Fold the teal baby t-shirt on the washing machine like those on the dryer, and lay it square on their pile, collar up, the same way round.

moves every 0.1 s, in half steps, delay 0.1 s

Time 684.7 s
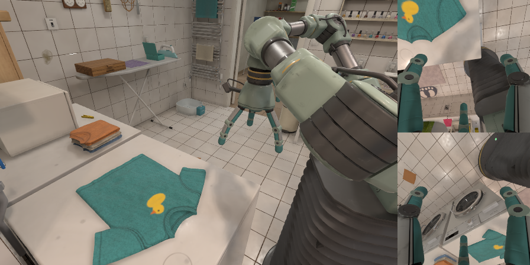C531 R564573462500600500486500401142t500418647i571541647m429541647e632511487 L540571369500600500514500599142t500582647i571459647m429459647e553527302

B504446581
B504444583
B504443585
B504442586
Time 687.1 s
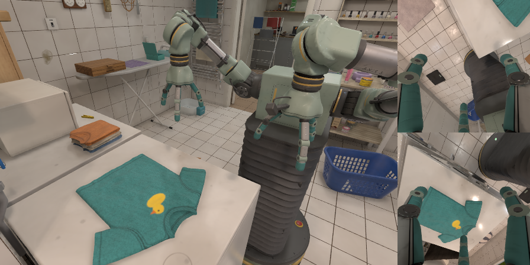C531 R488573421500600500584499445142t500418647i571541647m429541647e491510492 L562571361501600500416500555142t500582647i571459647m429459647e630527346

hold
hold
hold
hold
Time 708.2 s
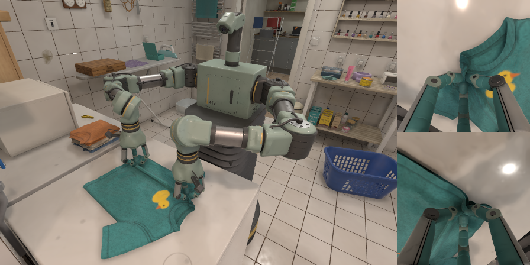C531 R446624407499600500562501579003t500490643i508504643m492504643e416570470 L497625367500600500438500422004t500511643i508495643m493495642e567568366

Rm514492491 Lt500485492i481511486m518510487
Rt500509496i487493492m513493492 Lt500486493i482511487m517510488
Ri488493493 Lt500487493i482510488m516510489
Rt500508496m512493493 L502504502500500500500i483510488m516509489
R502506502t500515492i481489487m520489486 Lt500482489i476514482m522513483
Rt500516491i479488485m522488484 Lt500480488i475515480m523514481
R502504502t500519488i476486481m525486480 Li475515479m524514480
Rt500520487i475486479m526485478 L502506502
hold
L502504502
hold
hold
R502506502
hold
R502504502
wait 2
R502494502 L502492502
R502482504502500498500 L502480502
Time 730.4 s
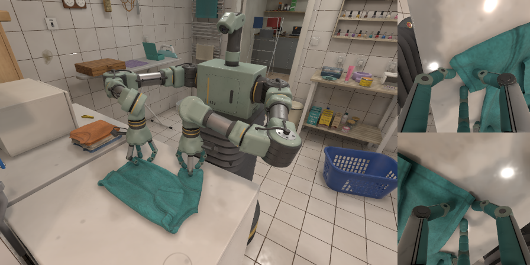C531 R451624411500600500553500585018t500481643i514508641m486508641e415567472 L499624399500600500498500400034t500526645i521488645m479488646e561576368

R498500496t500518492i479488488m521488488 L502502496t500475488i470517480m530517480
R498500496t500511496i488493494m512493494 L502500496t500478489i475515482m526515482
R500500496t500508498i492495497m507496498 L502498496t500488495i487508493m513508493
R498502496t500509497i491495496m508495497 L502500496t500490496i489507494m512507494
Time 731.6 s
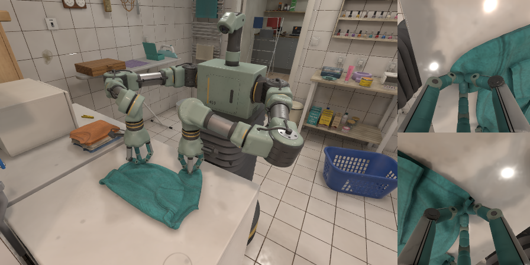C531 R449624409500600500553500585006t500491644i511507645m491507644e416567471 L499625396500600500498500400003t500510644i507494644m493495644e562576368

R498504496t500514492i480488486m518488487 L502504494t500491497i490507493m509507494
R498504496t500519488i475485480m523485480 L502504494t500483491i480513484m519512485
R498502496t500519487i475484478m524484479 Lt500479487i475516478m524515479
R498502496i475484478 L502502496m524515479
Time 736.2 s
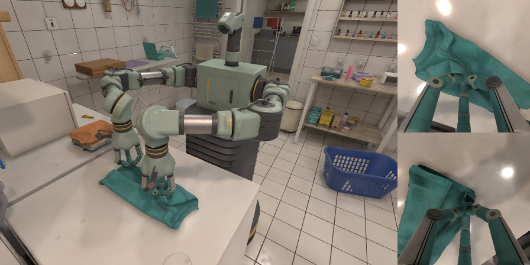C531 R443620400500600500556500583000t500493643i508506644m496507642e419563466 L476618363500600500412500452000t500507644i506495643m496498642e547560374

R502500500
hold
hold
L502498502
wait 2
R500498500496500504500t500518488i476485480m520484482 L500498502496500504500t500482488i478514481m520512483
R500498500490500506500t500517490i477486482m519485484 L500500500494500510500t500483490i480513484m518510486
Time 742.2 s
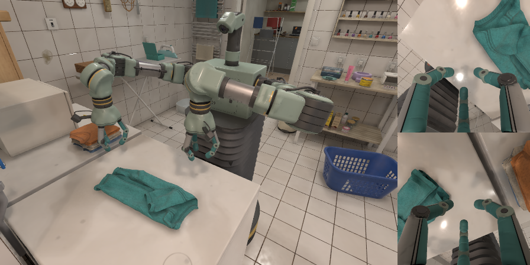C531 R426604408500600500510500599047t500469647i528516647m473516647e415549478 L506596386500600500431500428044t500530647i526485647m474485646e573550368

R502500462500474500500 L534490498
R504500460500470500500 L538490498
R502502458500466500500 L542490498
R502504458500462500500 L546488496
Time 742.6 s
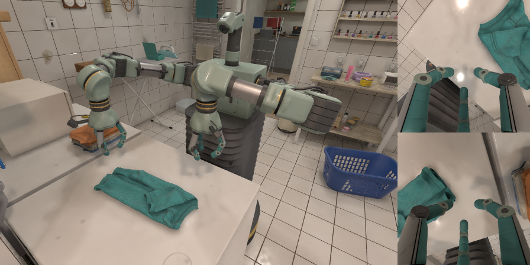C531 R426604402500600500496500600047t500468647i528516647m473516647e418549473 L511595385500600500431500428044t500530647i526485647m474485646e578549367

R502504458500458500500 L550488496
R502506462498456500500 L552486496
R504510464498454500500 L554486496
R502512468498452500500 L556486498
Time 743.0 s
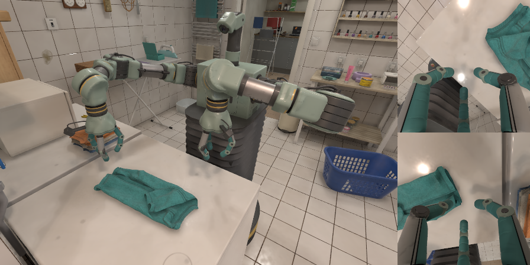C531 R426606395500600500471500596047t500468647i528516647m473516647e421549467 L520593384500600500431500428044t500530647i526485647m474485646e585549367

R502516472500452500500 L556486496
R502518474500452500500 L558486496
R502520480500452500500 L556486496
R502522484500452500500 L556486496
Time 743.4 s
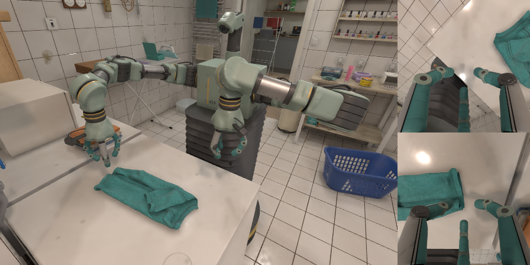C531 R427609391500600500450500587047t500468647i528516647m473516647e424550462 L527592384500600500431500428044t500530647i526485647m474485646e594548368

R502522488500452500500 L556486496
R500524490500452500500 L554486498
R502526494500454500500 L552486498
R502528496498458500500 L550488498
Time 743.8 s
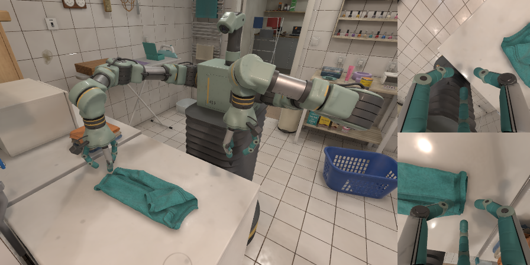C531 R427613389500600501427500569047t500468647i528516647m473516647e426552460 L537590383500600500431500428044t500530647i526485647m474485646e603547369

R500528498498460500500 L546488496
R500526500500464500500 L544490498
R500524500500466500500 L538490498
R500524502500470500500 L534490500
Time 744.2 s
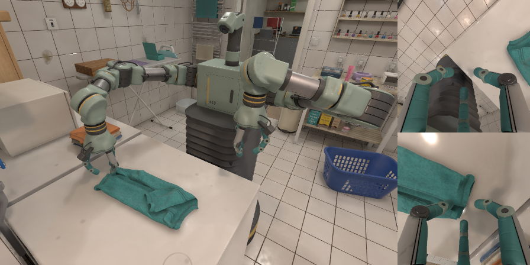C531 R427618388500600500415500553047t500468647i528516647m473516647e426554459 L543589382500600500431500428044t500530647i526485647m474485646e610547371

R500520502500474500500 L528492500
R500516502500480500500 L524492500
R500510502
hold
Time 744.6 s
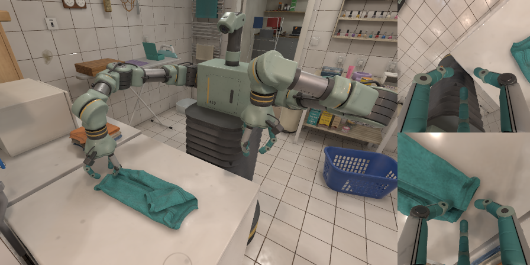C531 R427621388500600501410500544047t500468647i528516647m473516647e426556459 L547588382500600500431500428044t500530647i526485647m474485646e614547372

hold
R500498504
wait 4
R500496504
hold
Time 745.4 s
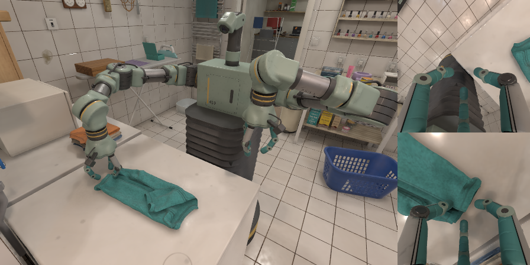C531 R427621388500600501410500544047t500468647i528516647m473516647e425556459 L547588382500600500431500428044t500530647i526485647m474485646e614547372

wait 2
R500502504
R500508504
R500512504
R500512504
R500510502
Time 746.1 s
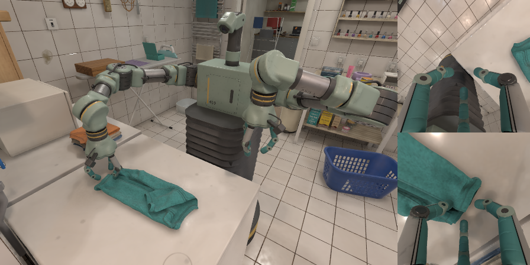C531 R427622389500600501410500544047t500468647i528516647m473516647e425557459 L547588382500600500431500428044t500530647i526485647m474485646e614547372

R500510502
R500508502
R500508502
R500508504t500499500
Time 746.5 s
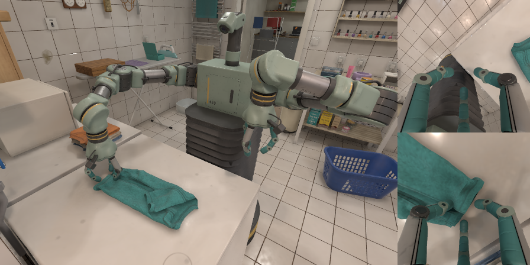C531 R427623388500600500410500544047t500469647i528516647m473516647e425558459 L547588382500600500431500428044t500530647i526485647m474485646e614547372

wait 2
R498504504
hold
Rt500498500
hold
Rt500498501
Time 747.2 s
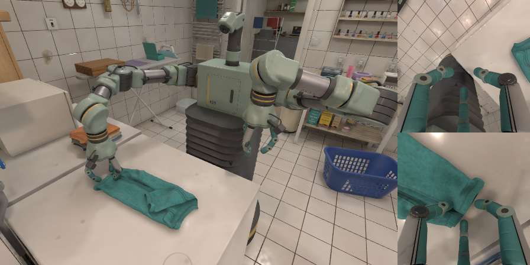C531 R427623388501600500410501544047t500469646i528516647m473516647e425558459 L547588382500600500431500428044t500530647i526485647m474485646e614547372

R500504502
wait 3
R502506502
Ri498499499m502499499
R504506502t500502500i494497498m506496498
R504504502i497498500m503498500
R504504500t500503499i495497498m505496498
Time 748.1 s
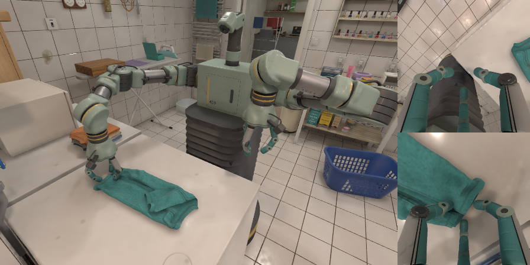C531 R427624388501600500410501544040t500471646i524514646m477514646e425558459 L547588382500600500431500428044t500530647i526485647m474485646e614547372

R504504500t500510497i488493495m512493495
R504504502t500502501i499499500m501499500
R504504502i500500502m500500502
R504502502t500499503
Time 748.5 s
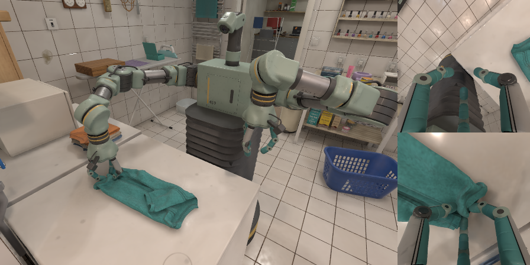C531 R428624388500600500410500544030t500477645i520512646m480511646e425558458 L547588382500600500431500428044t500530647i526485647m474485646e614547372

R504504502t500505499i490494496m510494496
R506506502t500515493i476486486m523487486
R506506502t500523488i469482478m531482478
Ri477487484m523487484
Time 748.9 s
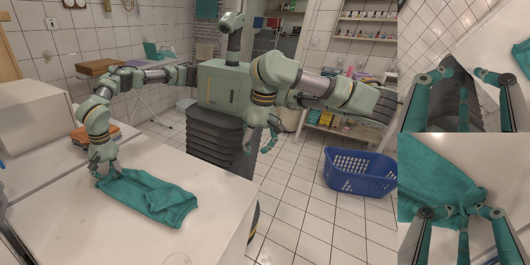C531 R429625387500600500410500544003t500487641i508503639m493503639e426558458 L547588381500600500431500428044t500530647i526485647m474485646e614547372

R504500502t500514493i482490488m519491488
R504500502t500515492i481490487m519490487
R506502500500498500500i480489486m520490486
R506504500t500516491i479489485m521489485
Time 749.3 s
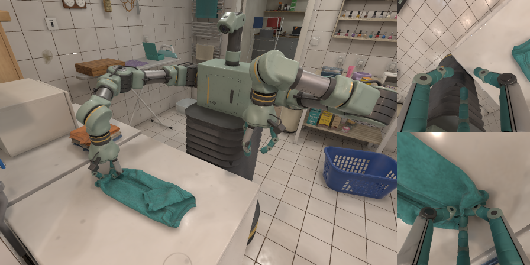C531 R429624387500600500410500544003t500488642i508503640m493503640e426558458 L547588382500600500431500428044t500530647i526485647m474485646e614547372

R506504500t500517491
R506504500500500500500
R506504500t500517490i478488484m522489484
R506506500t500517490
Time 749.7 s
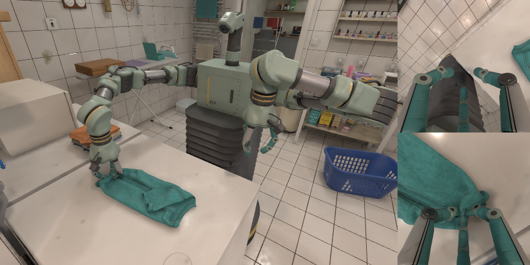C531 R430624387500600500410500544002t500488642i507504641m493503641e426558457 L547588382500600500431500428044t500530647i526485647m474485646e614547372

Ri478487483
R504504502m522488483
Rt500518490
hold
Ri478487483
hold
Rt500518489i477486482m523487482
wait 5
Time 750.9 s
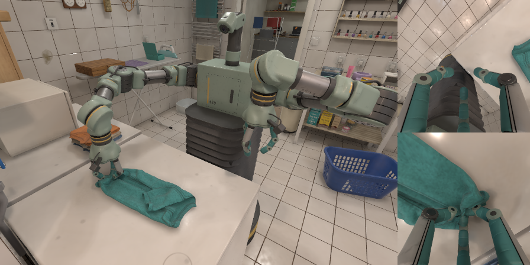C531 R430624387500600500410500544002t500489643i508504643m494504641e426558457 L547588382500600500431500428044t500530647i526485647m474485646e614547372

hold
hold
hold
hold
hold
hold
hold
hold
hold
hold
hold
hold
Ri476486481
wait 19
Ri476486480
hold
hold
hold
hold
hold
hold
hold
hold
hold
hold
hold
hold
hold
hold
hold
R502494504500500500500
R502488504
R504480502
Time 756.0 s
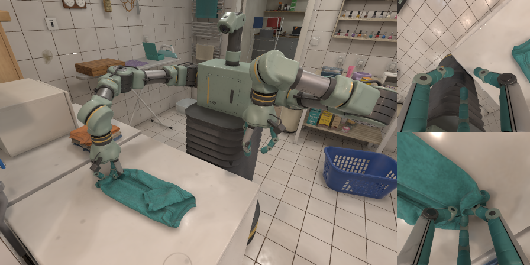C531 R430624387500600500410500544001t500489643i508503643m495504642e426558457 L547588382500600500431500428044t500530647i526485647m474485646e614547372

R506470502498502500500t500519489m523486481
R508458500
R510452500496502502500
R514448496496502502500i475487480
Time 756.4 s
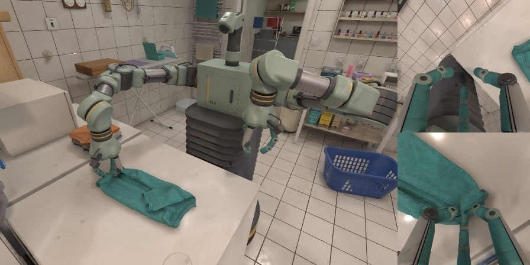C531 R431619386500600499410500544001t500489643i508503643m494504642e427555458 L547588382500600500431500428044t500530647i526485647m474485646e614547372

R518446494496502502500t500519488
R524444490496502502500
R528442488496502502500
R534442486496502502500
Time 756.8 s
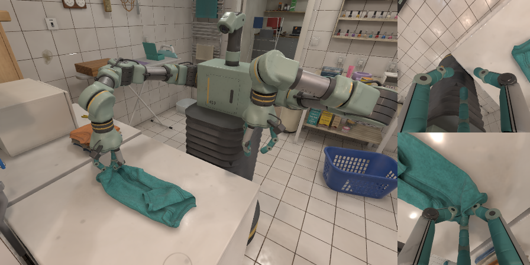C531 R434611385499600497411500545001t500489643i508503643m494504642e428550457 L547588382500600500431500428044t500530647i526485647m474485646e614547372

R538444482496502500500
R544446480496502500500
R548450476496502500500
R550454476494504502500
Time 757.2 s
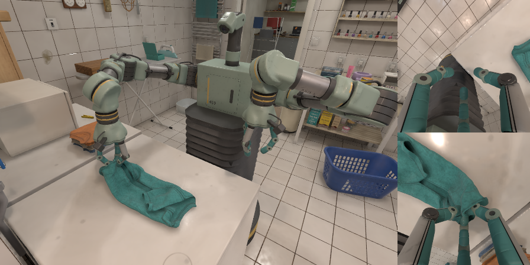C531 R441602381498600495411501546001t500489643i508503643m494504642e432545455 L547588382500600500431500428044t500530647i526485647m474485646e614547372

R552460474
R554464474494504502500
R554468474
R554476474496502502500
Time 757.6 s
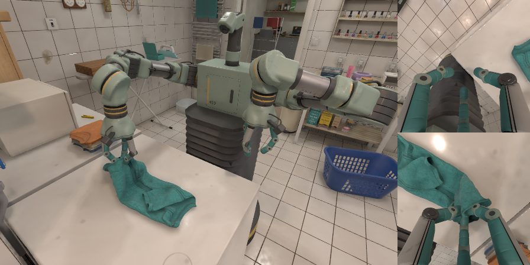C531 R449597377497600492412501548001t500489643i508503643m494504642e438542451 L547588382500600500431500428044t500530647i526485647m474485646e614547372

R552482476496502502500
R550486476496502502500
R546490478
R542492480496502500500
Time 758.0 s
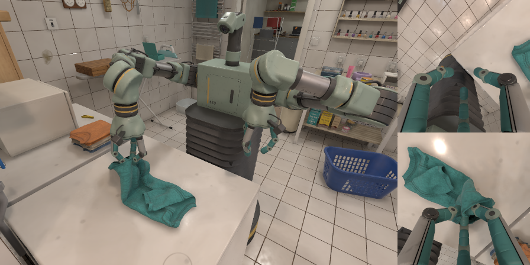C531 R457595372496600491413501549001t500489643i508503643m494504642e443541447 L547588382500600500431500428044t500530647i526485647m474485646e614547372

R538496484496502500500
R532496486
R526498490
R516498494498500500500
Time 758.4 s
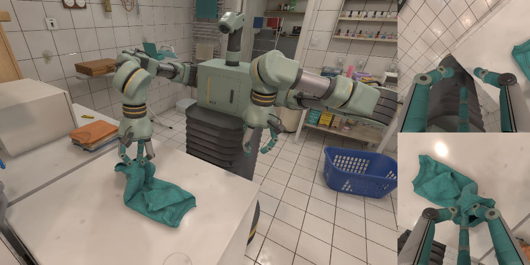C531 R462595369496599489413502550001t500489643i508503643m494504642e447541444 L547588382500600500431500428044t500530647i526485647m474485646e614547372

hold
hold
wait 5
R504498502
R510498498
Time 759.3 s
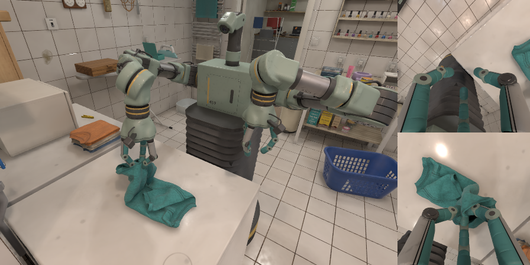C531 R463595369496599489413502549001t500489643i508503643m494504642e447541444 L547588382500600500431500428044t500530647i526485647m474485646e614547372

R516500494500502500500
R522502492
R526504490498502502500
R528504488
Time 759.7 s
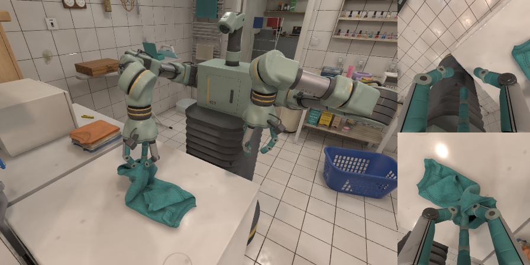C531 R466595367496599489414502550001t500489643i508503643m494504642e450541442 L547588381500600500431500428044t500530647i526485647m474485646e614547372

R532506486498502500500
R534508484498502500500
R536512484498504500500
R538514482
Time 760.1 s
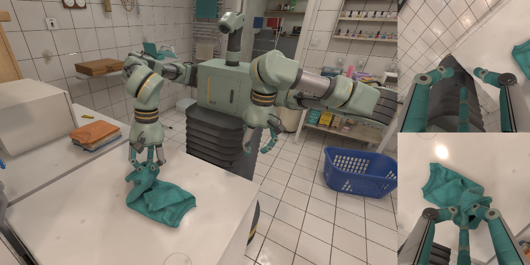C531 R471597364495599488414502551001t500489643i508503643m494504642e454542439 L547588382500600500431500428044t500530647i526485647m474485646e614547372

R538518482498504500500
R538522482
R536526484498502500500
R534528484498502500500
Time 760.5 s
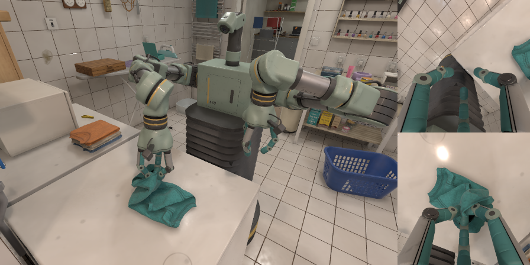C531 R476600361495599488415502553001t500489643i508503643m494504642e459545436 L547588381500600500431500428044t500530647i526485647m474485646e614547372

R530532486496504500500
R528532486
R526534488
R524534490498502500500
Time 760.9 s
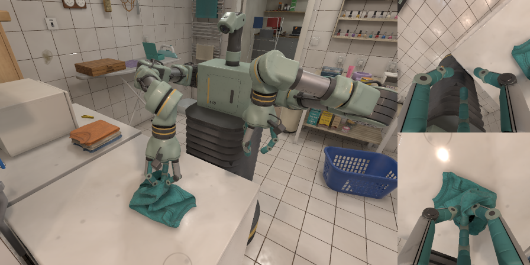C531 R481605359495599487416503554001t500489643i508503643m495504642e462548434 L547588382500600500431500428044t500530647i526485647m474485646e614547372

R520534494498502500500
R516530496
R514528496498502500500
R512526498498502500500
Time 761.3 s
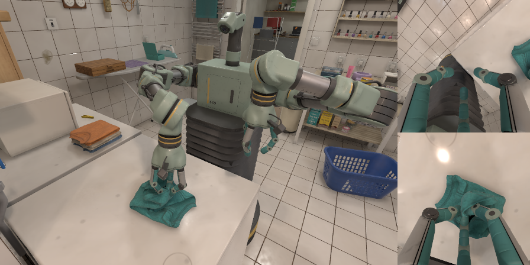C531 R484610357494599486416503555001t500489643i508503643m495504642e464552432 L547588381500600500431500428044t500530647i526485647m474485646e614547372

R510522498
R508516500
R506510500
hold
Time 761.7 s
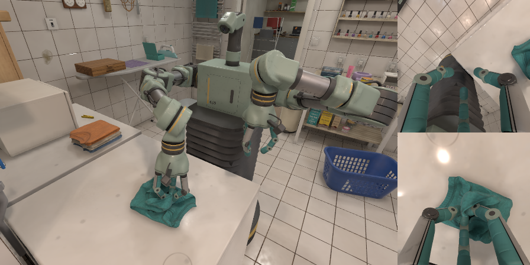C531 R486614356494599485417503555001t500489643i508503643m495504642e465554431 L547588382500600500431500428044t500530647i526485647m474485646e614547372

hold
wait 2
R500498504500502500500
hold
hold
